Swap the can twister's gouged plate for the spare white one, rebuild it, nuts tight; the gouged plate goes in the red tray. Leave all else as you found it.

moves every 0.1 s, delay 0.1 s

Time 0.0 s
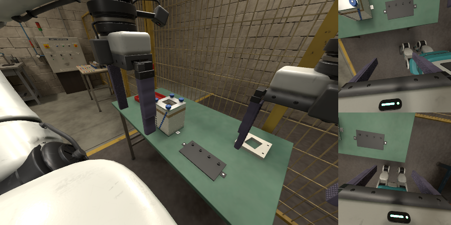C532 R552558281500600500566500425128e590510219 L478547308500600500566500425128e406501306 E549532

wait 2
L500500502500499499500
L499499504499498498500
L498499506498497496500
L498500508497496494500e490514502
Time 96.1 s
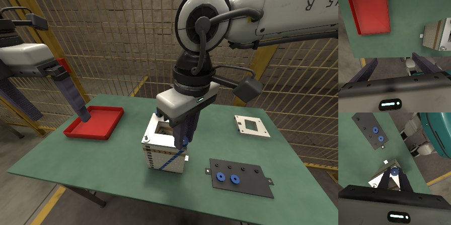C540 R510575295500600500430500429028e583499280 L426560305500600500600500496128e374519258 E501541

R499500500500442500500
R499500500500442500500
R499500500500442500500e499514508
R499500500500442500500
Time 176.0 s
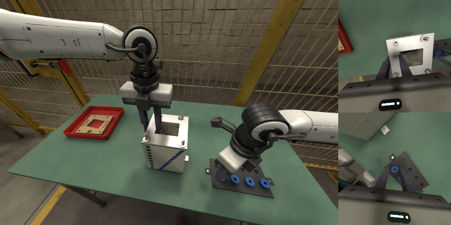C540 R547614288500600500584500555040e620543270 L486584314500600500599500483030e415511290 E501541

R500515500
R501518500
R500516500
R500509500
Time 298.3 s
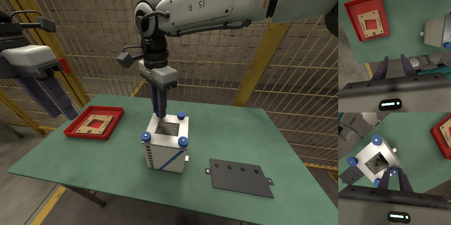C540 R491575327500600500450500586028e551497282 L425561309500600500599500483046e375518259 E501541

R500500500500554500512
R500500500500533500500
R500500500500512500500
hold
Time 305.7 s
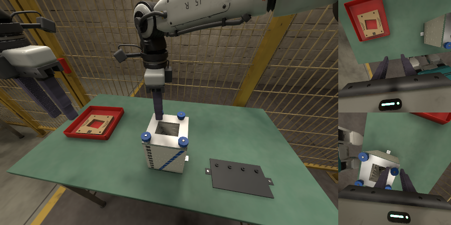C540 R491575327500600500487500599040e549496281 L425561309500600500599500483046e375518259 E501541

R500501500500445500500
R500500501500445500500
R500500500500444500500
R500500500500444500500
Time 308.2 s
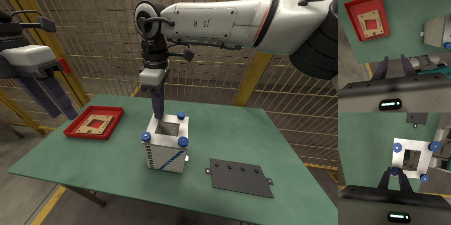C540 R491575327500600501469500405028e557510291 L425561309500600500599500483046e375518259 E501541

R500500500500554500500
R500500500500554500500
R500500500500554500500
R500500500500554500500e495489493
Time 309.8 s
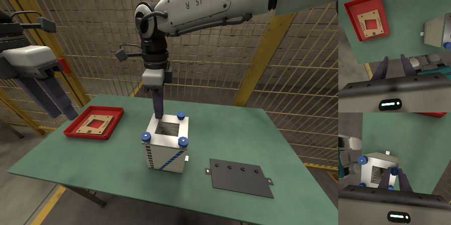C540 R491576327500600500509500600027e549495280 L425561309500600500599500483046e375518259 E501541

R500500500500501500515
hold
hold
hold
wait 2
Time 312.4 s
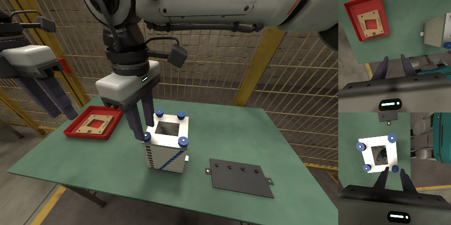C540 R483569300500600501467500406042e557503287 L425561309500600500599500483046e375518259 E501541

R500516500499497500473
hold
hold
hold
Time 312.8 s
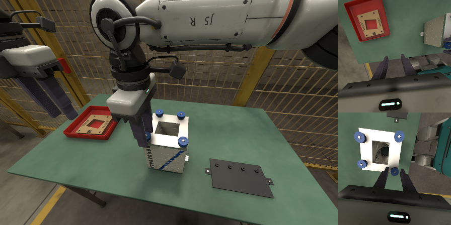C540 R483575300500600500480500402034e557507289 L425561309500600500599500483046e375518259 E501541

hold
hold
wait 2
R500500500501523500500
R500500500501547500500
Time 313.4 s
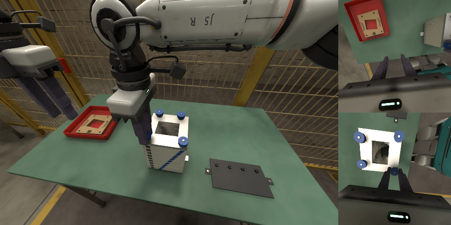C540 R483575300500600500476500403027e557507289 L425561309500600500599500483046e375518259 E501541

R500500500501555500500e497483490
R500500501501556500500
R500500501500556500500
R500500501500556500500
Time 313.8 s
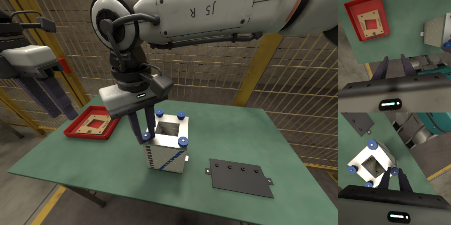C540 R483576300500600500412499452027e556501286 L425561309500600500599500483046e375518259 E501541

R500500500500556499500e493482486
R500500500500556499500
R500500500500557499500
R500500500500553499500
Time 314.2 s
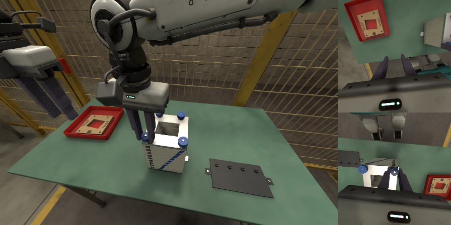C540 R483576300500600500406500533027e554494280 L425561309500600500599500483046e375518259 E501541

R500500501500533500500
R500500501500513500500
hold
hold
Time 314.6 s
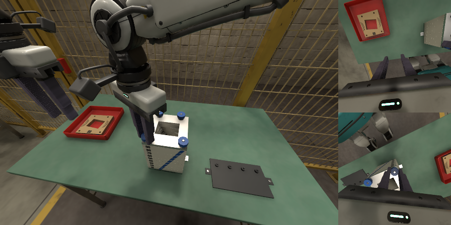C540 R483576300499600500426500567027e552490277 L425561309500600500599500483046e375518259 E501541

R500500500500501499515
hold
hold
hold
R500498500500500500500
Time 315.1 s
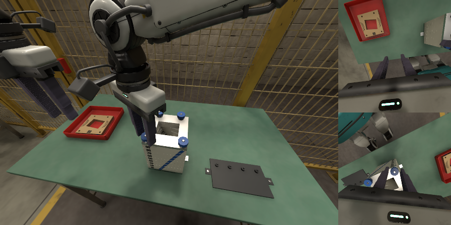C540 R483576300500600500426500568042e552490276 L425561309500600500599500483046e375518259 E501541

R500491500
R501482500
R504474499
R509472498
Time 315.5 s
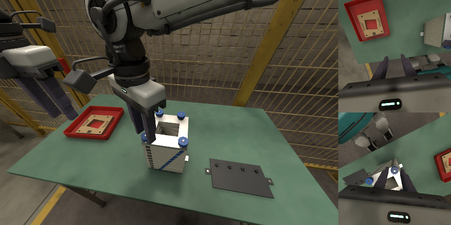C540 R483572300500600500426500568042e552489275 L425561309500600500599500483046e375518259 E501541

R525480495
R543490492
R555496491e551492485
R560498490
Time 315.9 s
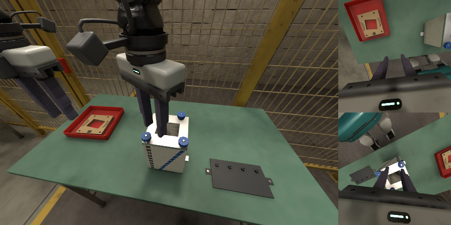C540 R494563298500600501426499568042e564485272 L425561309500600500599500483046e375518259 E501541

R562499489
R562499489
R562499489
R562499490
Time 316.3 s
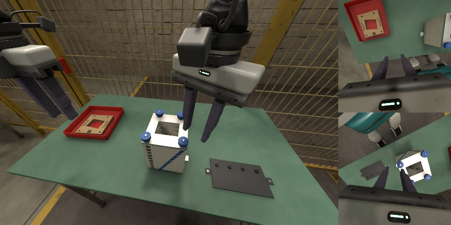C540 R520562293499600501426499568042e589485263 L425561309500600500599500483046e375518259 E501541

R563499490
R562499489e551530474
R562499489e547535473
R558499490
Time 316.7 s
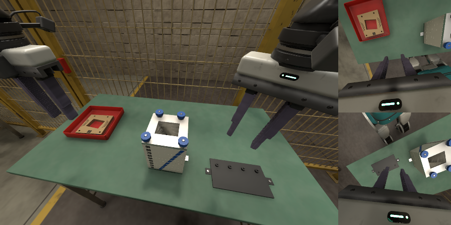C540 R546562288499600501426499568042e613496251 L425561309500600500599500483046e375518259 E501541

R546499492
R531499495
R516500498
hold
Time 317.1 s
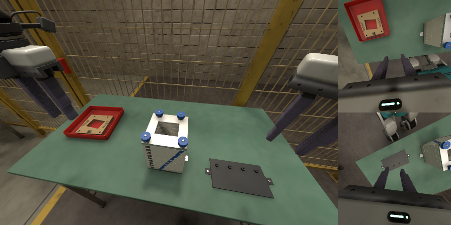C540 R566561285499600501426499568042e626509240 L425561309500600500599500483046e374518259 E501541

hold
hold
hold
hold
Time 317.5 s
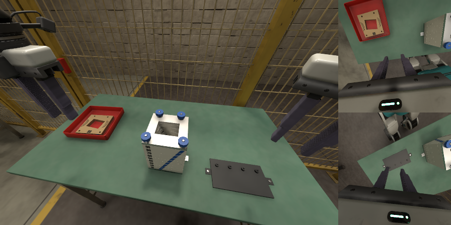C540 R568561284500600500426500568042e626509240 L425561309500600500599500483046e375518259 E501541

hold
hold
hold
hold
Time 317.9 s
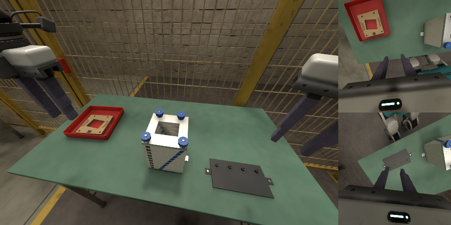C540 R568561284500600500426500568042e626509240 L425561309500600500599500483046e375518259 E501541

hold
hold
hold
hold
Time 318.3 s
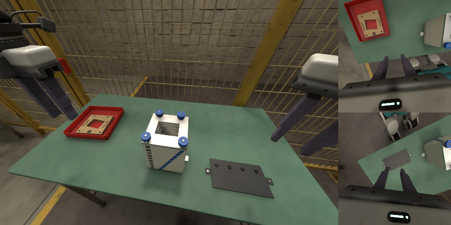C540 R568561285500600500426500568042e626509240 L425561309500600500599500483046e375518259 E501541

done
